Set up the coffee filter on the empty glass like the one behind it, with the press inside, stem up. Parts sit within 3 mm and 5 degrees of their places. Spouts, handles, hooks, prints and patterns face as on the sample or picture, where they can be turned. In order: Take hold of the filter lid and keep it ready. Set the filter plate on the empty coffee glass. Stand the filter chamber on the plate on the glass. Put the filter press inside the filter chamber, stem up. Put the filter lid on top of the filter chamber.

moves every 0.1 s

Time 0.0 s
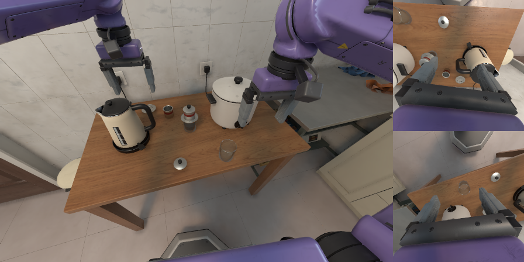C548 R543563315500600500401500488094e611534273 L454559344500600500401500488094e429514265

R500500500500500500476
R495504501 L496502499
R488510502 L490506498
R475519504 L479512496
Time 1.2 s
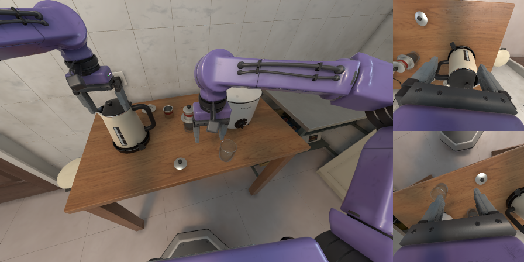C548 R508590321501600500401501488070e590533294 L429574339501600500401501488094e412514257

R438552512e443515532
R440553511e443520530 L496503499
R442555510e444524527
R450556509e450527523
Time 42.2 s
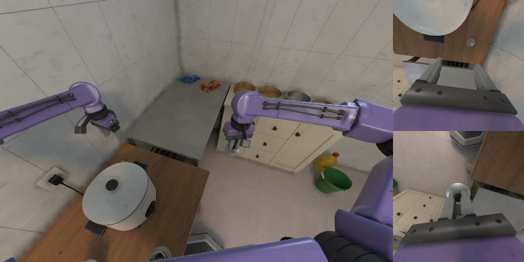C548 R538618332500600499401500488016e610552288 L410619346500600500408500539075e384552266

hold
R503497494 L503497496
R502498495
hold
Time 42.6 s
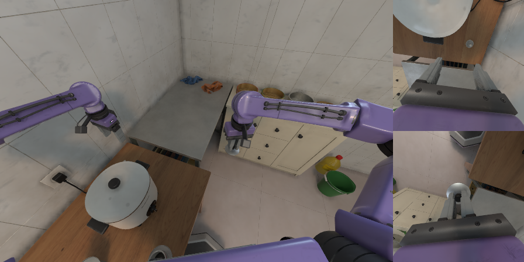C548 R538617332500600500401500488016e610552291 L410618347500600500408500539075e383552269

hold
hold
hold
hold
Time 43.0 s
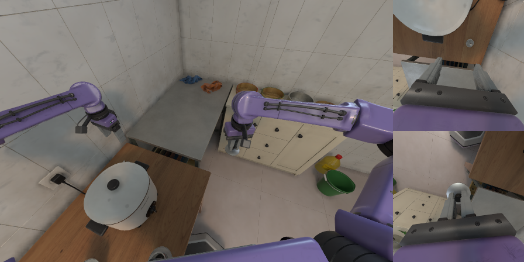C548 R538618332500600500401500488016e610552290 L411619347500600500408500539075e384552268

hold
hold
R500500501
hold
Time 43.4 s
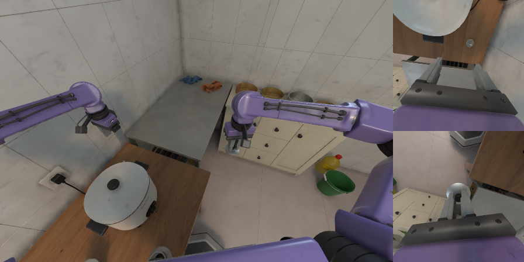C548 R538618332500600500401500488016e610552290 L411619347500600500408500539075e383552268

hold
L497508500500500500495 B500500500
L493517502
L487533505
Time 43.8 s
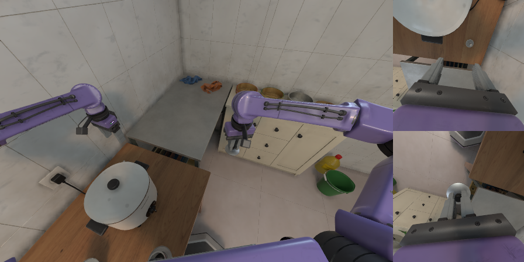C548 R538618332500600500401500488016e610552290 L409621347500600500408500539070e383552269

L482546507
L478557508e498526509
L475564508e499530510
L474567509e501533512
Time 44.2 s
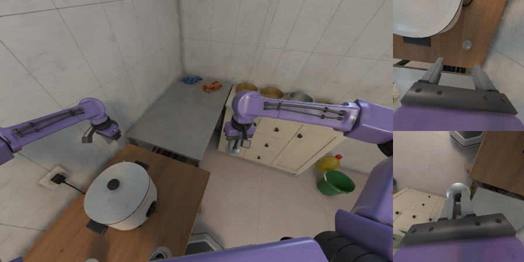C548 R538618332500600500401500488016e610552290 L403638349500600500408500539070e383559271

L474569509e504534514
L475570509e507534515
L478569508e509536516
L483564506
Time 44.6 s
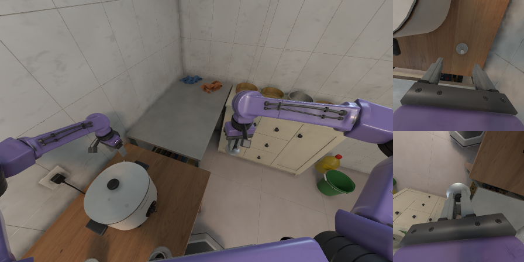C548 R538617332500600500401500488016e610552290 L396658352500600499408500539070e385569275

L488555504
L493543502
L497531501
L499520500
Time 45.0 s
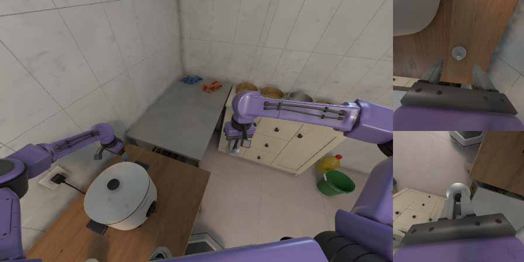C548 R538617332500600500401500488016e610552290 L394672353500600500408500539070e388577279

L500512500
hold
hold
hold
hold
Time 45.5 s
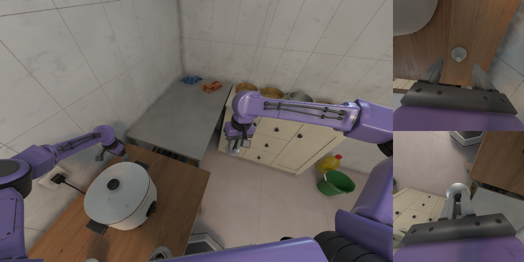C548 R538617332500600500401500488016e610552290 L394674353500600500408500539070e389578280

L499507500500500500466
L499514499
L499522499
L499526499
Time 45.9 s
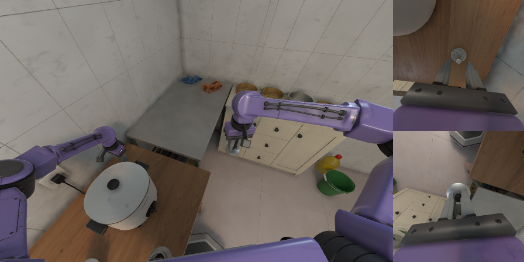C548 R538617332500600500401500488016e610552290 L393677353500600500408500539036e389580280

L500524500
L500519500
L500511500
hold
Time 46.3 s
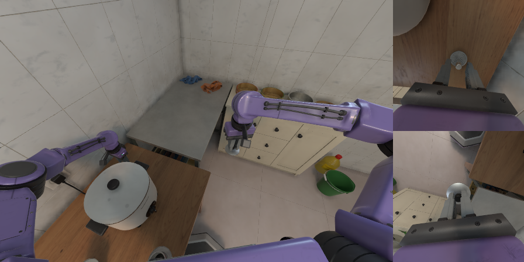C548 R538617332500600500401500488016e610552290 L393684353500600500408500539036e392584282

L500502500
hold
hold
hold
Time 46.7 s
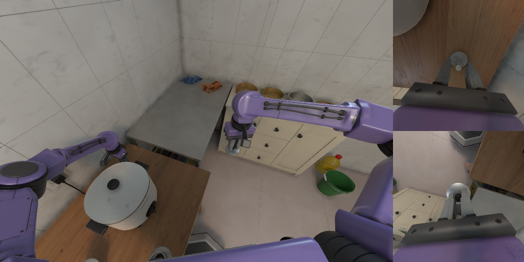C548 R538617332500600500401500488016e610552290 L393684353500600500408500539036e392584282

L500500500500500500472
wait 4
L500500500500500500495
hold
hold
L500490500
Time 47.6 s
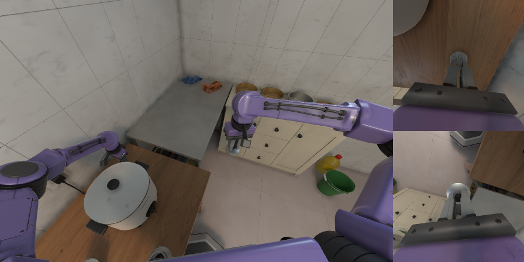C548 R538617332500600500401500488016e610552290 L393684353500600500408500539012e392584282

L501479500e492488494
L506461502e489479493
L512447504e489472493
L521437506e492467494
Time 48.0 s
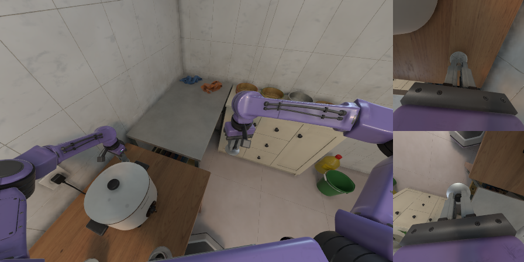C548 R538618332500600500401500488016e610552290 L395673354500600500408500539012e389579280

L530433507
L540433504
L548436501
L554441494
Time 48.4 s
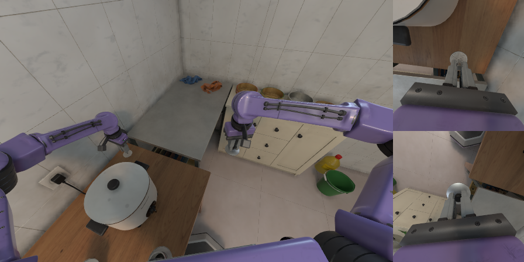C548 R538618332500600500401500488016e610552290 L407654355500600501408499539012e388568279

L559447488e504468497
L563454480
L565460474
L566468467
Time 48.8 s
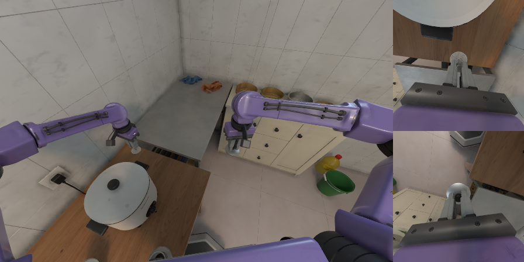C548 R538618332500600500401500488016e610552290 L423641351500600501408499539012e390559278

L566475461e507475497
L565482455e507478497
L564486451e508480498
L563491448e511481500
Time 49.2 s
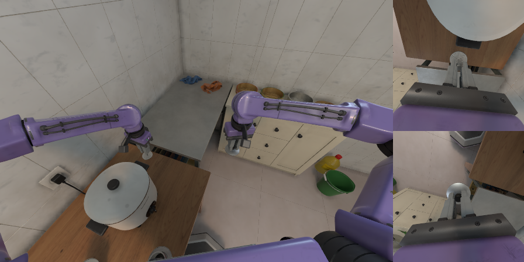C548 R538618332500600500401500488016e610552290 L444633337499600501408499539012e392551277

L562495446e514481503
L560499443e517482505
L559501442e521482507
L557503441e525483509
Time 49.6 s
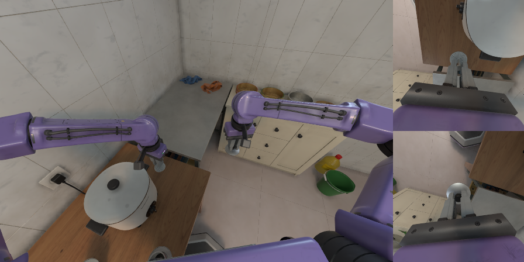C548 R538618332500600500401500488016e610552290 L462633320499600501408499539012e396545278

L556504440e529483511
L553505442e532484512
L549505446e535486513
L539505456
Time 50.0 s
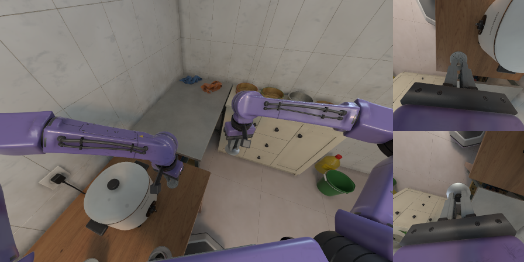C548 R538617332500600500401500488016e610552290 L478634303499600500408499539012e406540282

L529504467
L517503480
hold
L504500496
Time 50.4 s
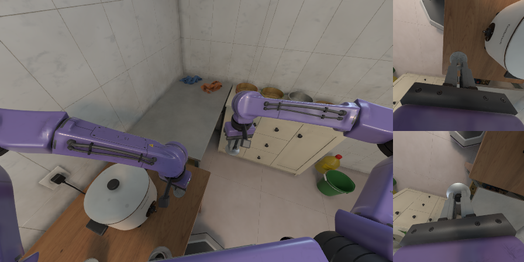C548 R538618332500600500401500488016e610552290 L483635297500600500408500539012e412538284

hold
hold
hold
L500500500 B499500501
B494500509
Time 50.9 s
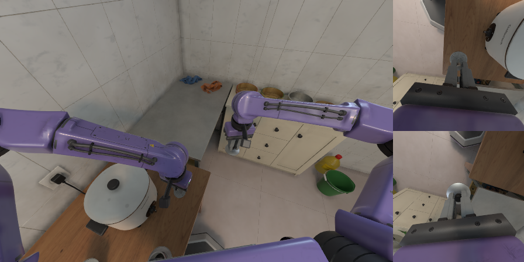C548 R538618332500600500401500488016e610552290 L484635297500600500408500539012e412538284

B484500524
L499500498 B472499543
R498498496 L498499496 B461498559
B454497570
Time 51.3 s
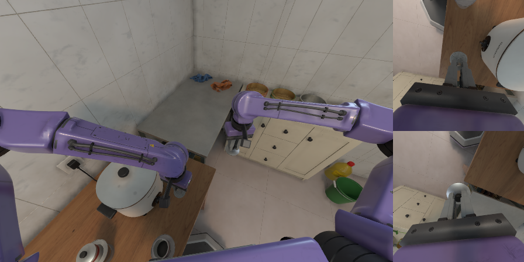C548 R538618331500600499401500488016e608552289 L484635296500600499408500539012e411538278

R497498497 B450497574
L500499499 B450496574
B454497569
B461497558
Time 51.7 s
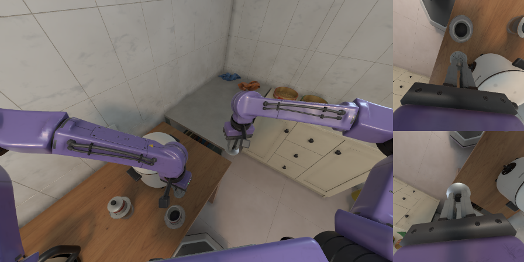C548 R538617332500600500401500488016e609552291 L484635297500600500408500539012e411538280

B471498542
R501501502 B482499525
R502501502
R503502503 L502501503
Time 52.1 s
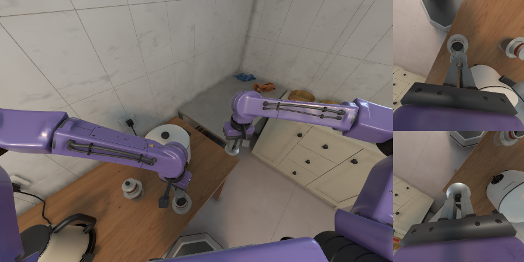C548 R538617333500600500401500488016e610552291 L484635297500600500408500539012e413538285

L502501503
hold
hold
hold
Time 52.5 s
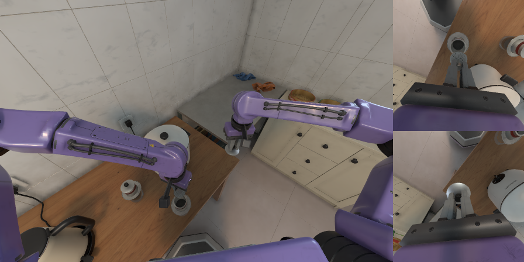C548 R538618332500600500401500488016e610552289 L484635296500600500408500539012e412538283

hold
hold
hold
hold
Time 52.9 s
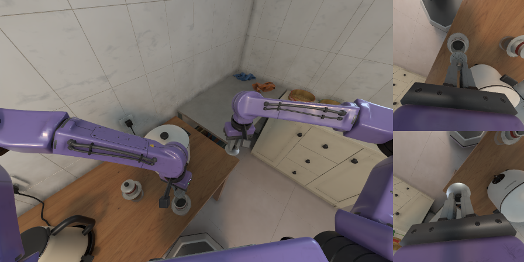C548 R538618332500600500401500488016e610552290 L484635296500600500408500539012e412538283

hold
L499506493
L499513489
L499523485
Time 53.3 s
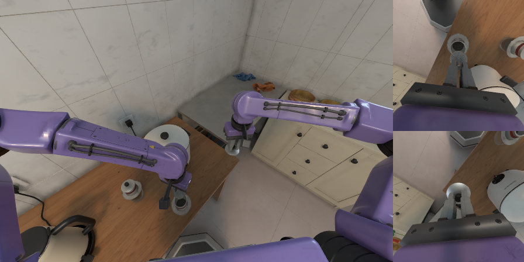C548 R538618332500600500401500488016e610552290 L484636295500600500408500539012e413538284

L499529485
L499529488e507512510
L499524493
L499517497
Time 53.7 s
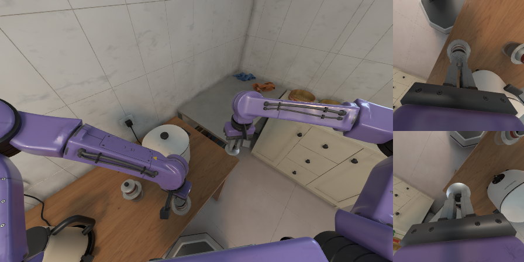C548 R538618332500600500401500488016e610552290 L483644292500600500408500539012e415541287

L499511499
hold
hold
hold
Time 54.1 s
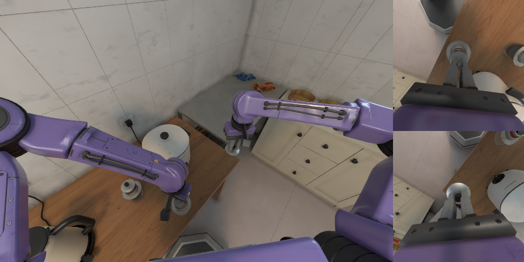C548 R538617332500600500401500488016e610552290 L483647291500600500408500539012e416542288

hold
L500501501
L501502503
L501504504
L501505504
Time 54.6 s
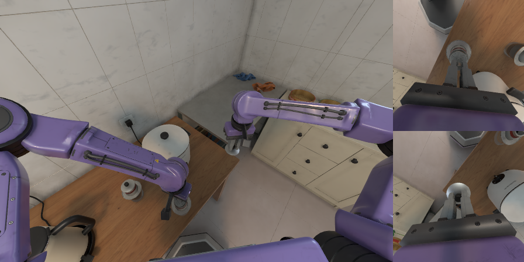C548 R538617332500600500401500488016e610552290 L483648292500600500408500539012e416542288

L500507503
L500507502
L500508501
L500507500
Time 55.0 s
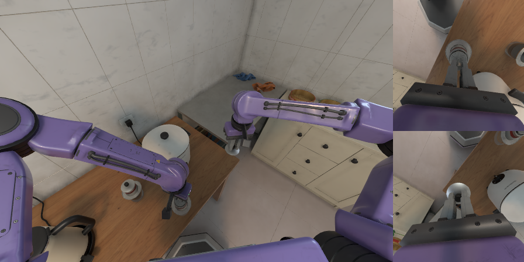C548 R538617332500600500401500488016e610552290 L484650293500600500408500539012e417543289

L500508500
L500508500
L500508500
L500508499
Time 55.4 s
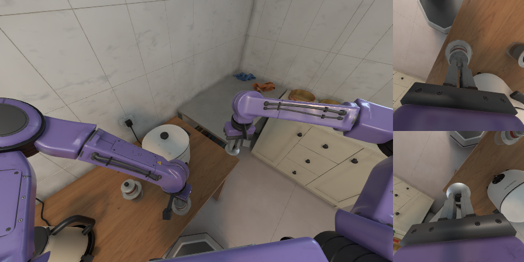C548 R538617332500600500401500488016e610552290 L484652293500600500408500539012e418545290

L500508499
L500508500e500507504
L500508500
L500508500
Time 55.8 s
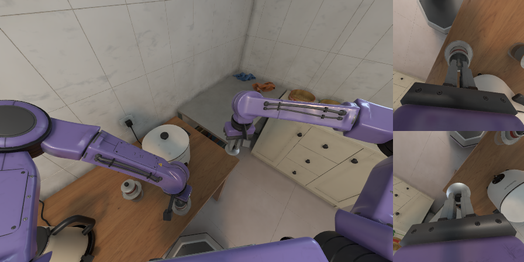C548 R538618332500600500401500488016e610552290 L484655293500600500408500539012e419547291

L500508500
L500508500
L500508500
L500508500
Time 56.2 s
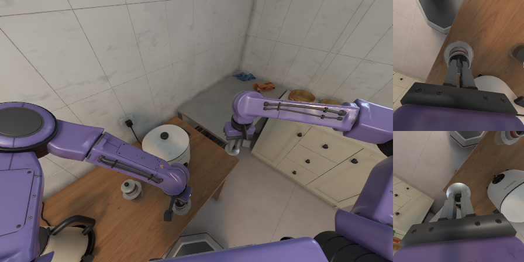C548 R538618332500600500401500488016e610552290 L484657293500600500408500539012e419548292

L500508500
L500508500
L500508500
L500508500
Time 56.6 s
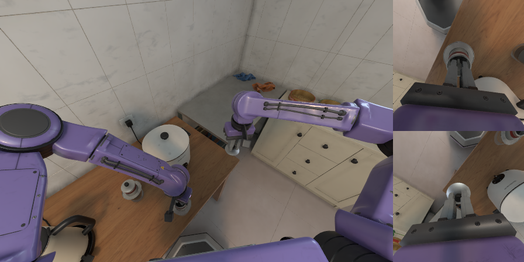C548 R538618332500600500401500488016e610552290 L484660293500600500408500539012e420550292

L500508500
L500508499
L500508499
L499508499
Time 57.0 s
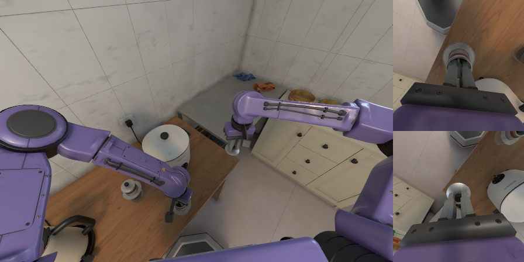C548 R538618332500600500401500488016e610552290 L484662293500600500408500539012e421551293

L499506500
L500504500
hold
hold
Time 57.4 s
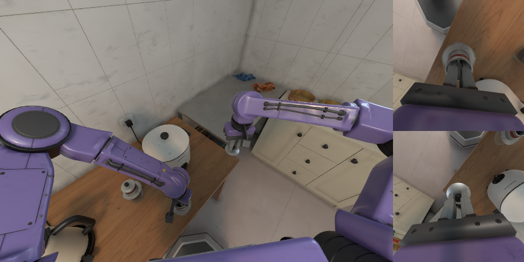C548 R538618332500600500401500488016e610552290 L484664293500600500408500539012e422552294

L500500500
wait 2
L500500500500500500510
L500500500500500500504
hold
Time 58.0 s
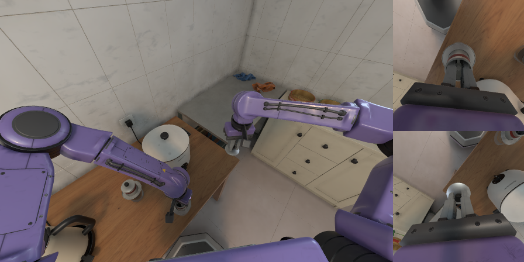C548 R538618332500600500401500488016e610552290 L484664293500600500408500539016e422552294

hold
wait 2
R492502496 L500492500e494498498
R483505492 L500484500
R469509485 L499476500
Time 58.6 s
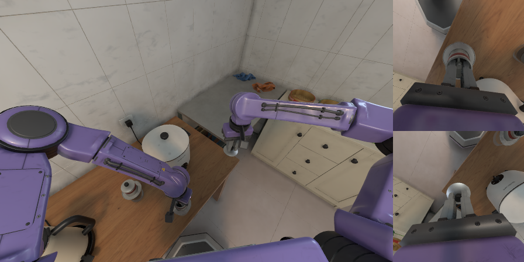C548 R535619331500600500401500488016e609552291 L484661293500600500408500539016e421552293

R458513479 L496470500
R448515473e465492524 L486465502
R442517468e459493526 L472461506
R439518464e454494526 L455463509
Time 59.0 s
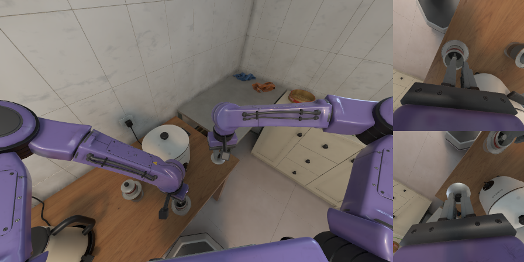C548 R523622325501600500401501488016e599549297 L481653293500600500408500539016e415545289

R439519462e449494525 L442468512
R439520459e446495523 L432476513e432497452
R441521457e443496521 L428482514500500500500e433505448
R444523455e441499518 L426487514e436511445
